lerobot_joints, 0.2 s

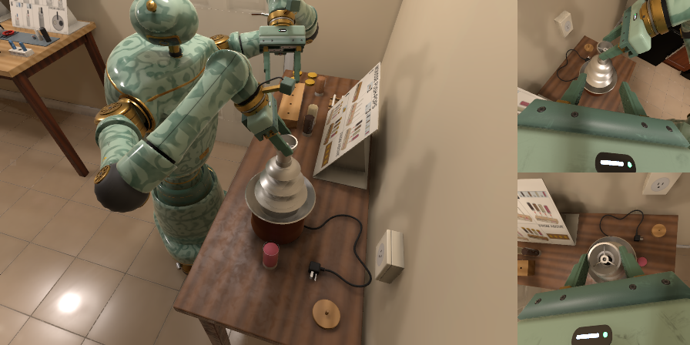R joints 120 42 -68 110 -127 110 6, 543 -135 347, 51 26 -82, 46 -89 1, 54. L joints 119 29 -56 110 -113 93 0, 468 -6 423, 38 -67 -64, -87 -48 -1, 61. Torso joints 208. Base. Camera 721 -606 792, -31 59 -74, 88 47 0
{"right_j1.pos": 120.3, "right_j2.pos": 41.9, "right_j3.pos": -68.4, "right_j4.pos": 109.7, "right_j5.pos": -126.9, "right_j6.pos": 109.9, "right_j7.pos": 6.5, "right_grip.pos": 49, "left_j1.pos": 118.9, "left_j2.pos": 29.2, "left_j3.pos": -56.1, "left_j4.pos": 110.4, "left_j5.pos": -113.0, "left_j6.pos": 92.6, "left_j7.pos": 0.3, "left_grip.pos": 55, "t1.pos": 208.1, "forward.pos": 0.0, "left.pos": 0.0, "turn_left.pos": 0.0}

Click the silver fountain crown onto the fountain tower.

{"right_j1.pos": 119.4, "right_j2.pos": 42.4, "right_j3.pos": -68.4, "right_j4.pos": 110.6, "right_j5.pos": -127.2, "right_j6.pos": 109.3, "right_j7.pos": 7.1, "right_grip.pos": 40, "left_j1.pos": 118.9, "left_j2.pos": 29.2, "left_j3.pos": -56.1, "left_j4.pos": 110.4, "left_j5.pos": -113.0, "left_j6.pos": 92.6, "left_j7.pos": 0.3, "left_grip.pos": 55, "t1.pos": 208.1, "forward.pos": 0.1, "left.pos": -0.1, "turn_left.pos": 0.0}
